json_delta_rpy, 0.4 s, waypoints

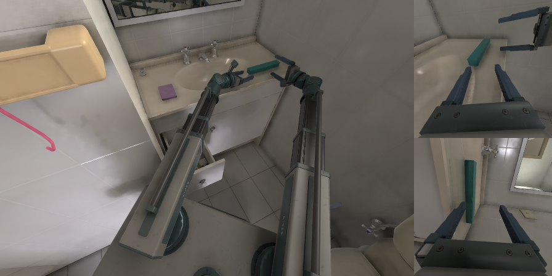R 919 -36 863, 70 70 -13, 9 9 99, 80. L 831 93 832, 86 -44 -26, -46 -89 1, 56. Camera 29 24 1345, 55 20 -81, 34 -94 0

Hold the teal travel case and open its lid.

{"right": {"position": {"x": 16.3, "y": 13.3, "z": -3.8}, "rotation": {"roll": -0.5, "pitch": 0.0, "yaw": 0.3}}, "left": {"position": {"x": 50.3, "y": 14.8, "z": -16.1}, "rotation": {"roll": 1.9, "pitch": 3.5, "yaw": -15.2}}}
